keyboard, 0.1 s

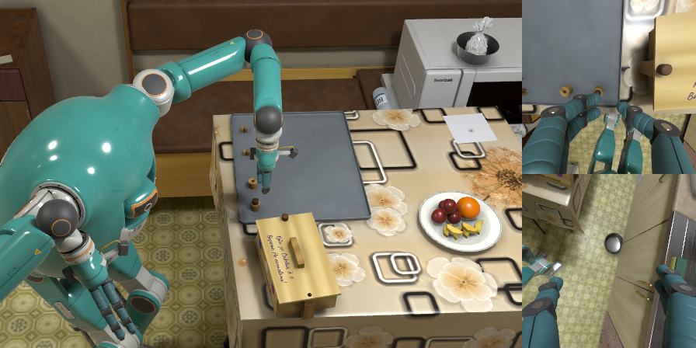R -242 1158 813, 37 92 -14, 36 -28 -89, 126, tips 0 -75 146, 12 74 147, -12 74 147. L 56 1352 1358, 0 100 5, 4 5 -100, 22, tips 0 20 145, 12 -19 146, -12 -19 147. Base. Camera 2241, 2 70 72, 100 -3 0

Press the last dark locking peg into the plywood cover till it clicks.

L> a6 f15 w9 q2
